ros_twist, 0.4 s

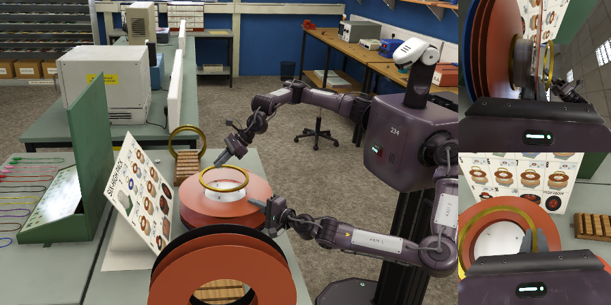R 665 -250 1019, 71 -5 -71, -4 -100 4, 9. L 601 -49 961, 53 -85 -1, 0 -1 100, 2. Base. Camera 1022 968 1680, -28 -85 -44, -95 30 2

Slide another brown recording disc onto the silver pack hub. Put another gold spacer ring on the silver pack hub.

right_twist: {linear: {x: -0.004, y: 0.030, z: -0.090}, angular: {x: 0.07, y: -0.01, z: 0.00}}
right_gripper: {position: 0.000}
left_twist: {linear: {x: 0.000, y: 0.000, z: -0.031}, angular: {x: -0.01, y: 0.01, z: 0.00}}
left_gripper: {position: 0.000}
cmd_vel: {linear: {x: 0.000, y: 0.000}, angular: {z: 0.000}}
